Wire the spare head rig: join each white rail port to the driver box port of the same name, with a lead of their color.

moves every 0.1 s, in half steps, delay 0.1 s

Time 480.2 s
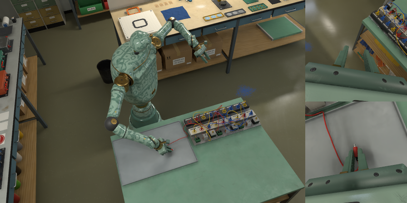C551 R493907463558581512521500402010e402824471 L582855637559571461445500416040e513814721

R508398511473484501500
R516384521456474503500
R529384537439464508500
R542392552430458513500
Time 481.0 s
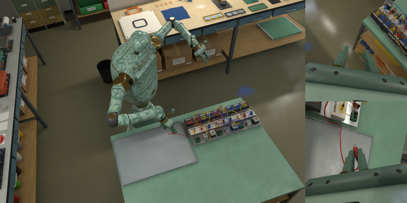C551 R505871479549584476560448440010e411812469 L582855637559571461445500416040e513813721

R564496593431458541500
R566500596433458548500
R567510600437460552500
R567522600443464554500
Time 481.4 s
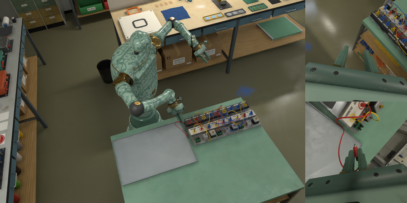C551 R519869499537577448587452490010e452798481 L582855637559571461445500416040e513814721

R555552586451470552500
R541580567459474547500
R525588543474482532500
R514580526485490519500
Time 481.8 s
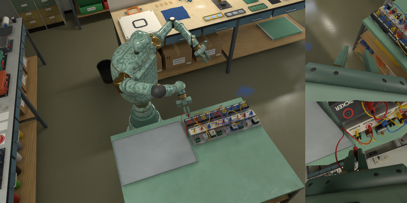C551 R531879516524565428597489522010e482798512 L582855637559571461445500416040e513814721

R504564512496494509500
R500546504
R498522501
R498508501500500500500
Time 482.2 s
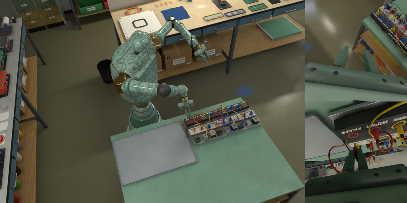C551 R533893519521562425596500527010e488809520 L582855637559571461445500416040e513814721

hold
hold
R501510502
R501522502
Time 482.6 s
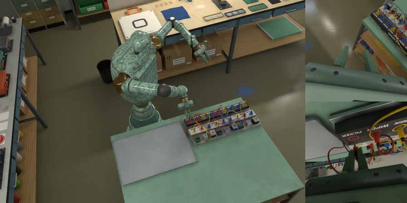C551 R533894519521562425596500528010e488810520 L582855637559571461445500416040e513814721

R500522500
R498514501
R498510501
R498510501
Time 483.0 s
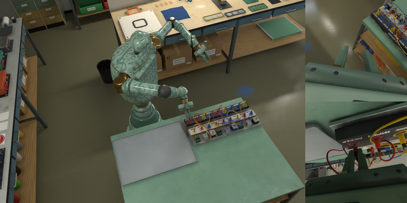C551 R533898520521562425596500527010e489813521 L582855637559571461445500416040e513814721

hold
R500506500
hold
hold
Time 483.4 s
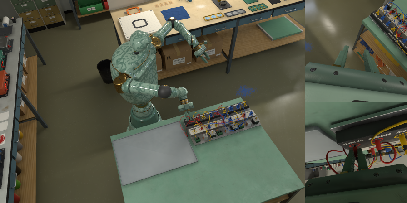C551 R533899520521562424596500527010e489814522 L582855637559571461445500416040e513813721

R500506500
R500508500503500501500
R500514500504500500500
R500520500507498501500
R500524500e495520487
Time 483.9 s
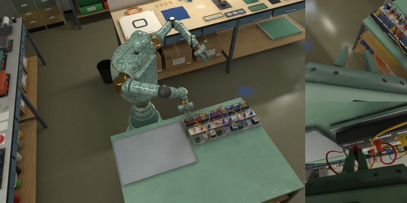C551 R533900519521562425596500527010e489814522 L582855637559571461445500416040e513813721

R500520500
R500522500505500502500
hold
hold
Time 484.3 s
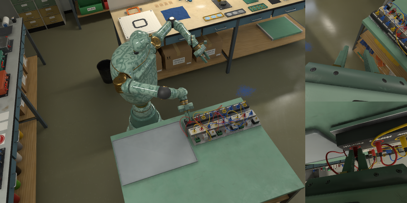C551 R533900519521562425596499527010e489816521 L582855637559570461445500416040e513813721

R501512502504498503500
R501504502503498501500
R499498503503498501500
R499496503
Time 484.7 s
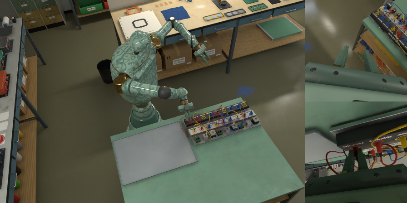C551 R533900519521562425596500527010e489816521 L582855637559571461445500416040e513814721

R499494503500500500500
hold
hold
R501496502499500498530
R500498500
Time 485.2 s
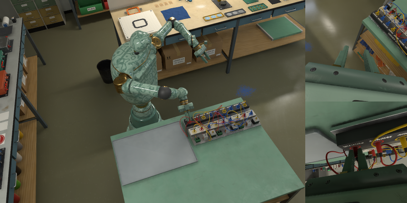C551 R533900519521563425596500527010e489815521 L582855637559571461445500416040e513814721

hold
R498500501
R497488511
R492470523
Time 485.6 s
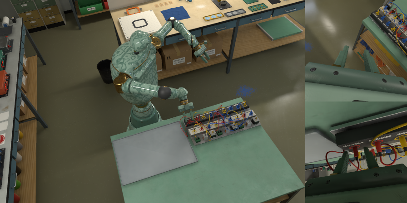C551 R533900519521562425596500527040e489815521 L582855637559571461445500416040e513813721

R488450536
R487436543
R485420549
R485406549e497432520
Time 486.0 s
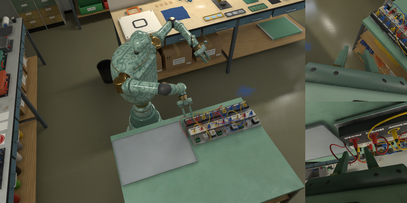C551 R531891526522562425596499527040e489808524 L582855637559571461445500416040e513814721

R485398549e492432523
R486400546
R488410541
R488422533498500501500
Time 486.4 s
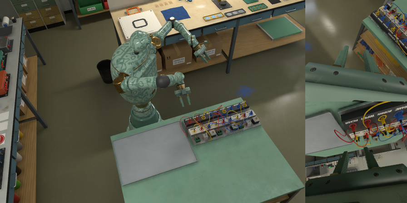C551 R528871536522562425596499528040e487793528 L582855637559571461445500416040e513813721

R491444525
R495462516
R498480508
hold
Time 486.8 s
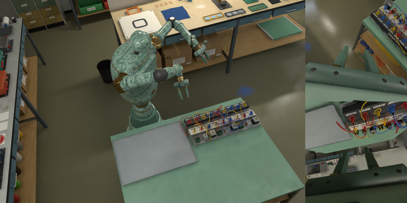C551 R527858542522562425596500528040e485784532 L582855637559571461445500416040e513813721

hold
hold
hold
hold
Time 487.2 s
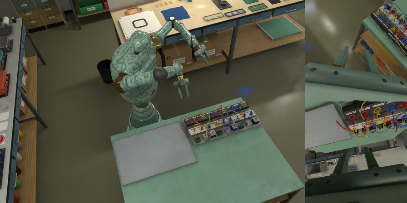C551 R527857543522562425596500528040e484783532 L582855637559571461445500416040e513813721

hold
hold
hold
hold
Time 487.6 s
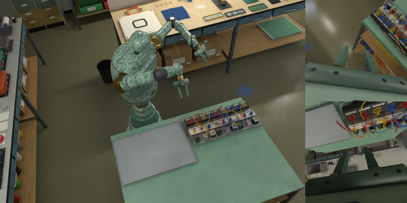C551 R527857543522562425596500528040e484783532 L582855637559571461445500416040e513813721

R500498500
done
